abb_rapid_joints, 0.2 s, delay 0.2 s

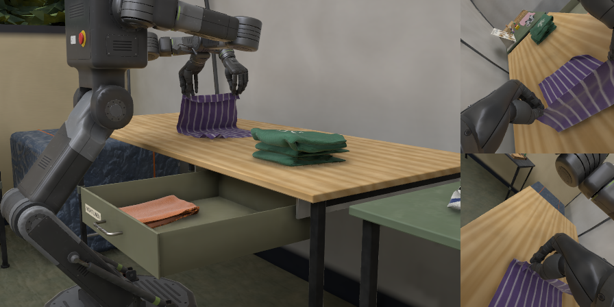R joints 79 9 -91 97 80 -49 -3, 355 159 931, 0 4 -100, 0 100 4, 0, tips 14 40 124, 22 50 126, 7 51 126, -12 47 121, -27 49 109. L joints 72 31 -65 61 101 -77 -68, 570 160 932, 4 0 -100, 0 100 0, 0, tips 14 -41 125, 21 -51 126, 5 -50 126, -13 -47 122, -28 -49 109. Torso joints 323. Base. Camera -574 -1598 1062, 53 83 -18, 84 -54 0
T_ROB_R: MoveAbsJ [79.4,9.4,-91.3,96.6,80.2,-48.6,-3.4], vmax, fine, tool0;
T_ROB_R: g_MoveTo 0.0;
T_ROB_R: Set_thumb [13.6,40.5,124.2];
T_ROB_R: Set_index [21.8,49.8,125.5];
T_ROB_R: Set_middle [7.4,51.3,125.7];
T_ROB_R: Set_ring [-12.4,47.2,121.3];
T_ROB_R: Set_little [-27.1,48.7,109.3];
T_ROB_L: MoveAbsJ [71.6,30.8,-64.7,60.7,100.9,-76.7,-68.0], vmax, fine, tool0;
T_ROB_L: g_MoveTo 0.0;
T_ROB_L: Set_thumb [14.0,-41.2,124.8];
T_ROB_L: Set_index [21.5,-50.7,125.7];
T_ROB_L: Set_middle [4.8,-49.6,126.1];
T_ROB_L: Set_ring [-12.5,-47.3,121.9];
T_ROB_L: Set_little [-27.7,-48.8,109.2];
Set_torso [323.0];
Set_base [0.0,0.0,0.0];

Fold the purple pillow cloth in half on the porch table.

T_ROB_R: MoveAbsJ [77.0,13.5,-93.2,98.7,78.8,-47.8,-5.3], vmax, fine, tool0;
T_ROB_R: Set_thumb [21.5,82.7,98.3];
T_ROB_R: Set_index [18.0,24.2,111.6];
T_ROB_R: Set_middle [4.7,37.7,117.9];
T_ROB_R: Set_ring [-12.4,47.4,121.2];
T_ROB_R: Set_little [-27.5,49.4,109.3];
T_ROB_L: MoveAbsJ [69.1,27.3,-65.4,59.4,98.8,-73.1,-67.6], vmax, fine, tool0;
T_ROB_L: g_MoveTo 0.4;
T_ROB_L: Set_thumb [21.2,-86.0,96.8];
T_ROB_L: Set_index [18.4,-26.3,112.8];
T_ROB_L: Set_middle [5.0,-35.4,118.2];
T_ROB_L: Set_ring [-12.5,-48.1,121.9];
T_ROB_L: Set_little [-27.6,-49.6,109.1];
Set_base [0.0,0.1,0.0];
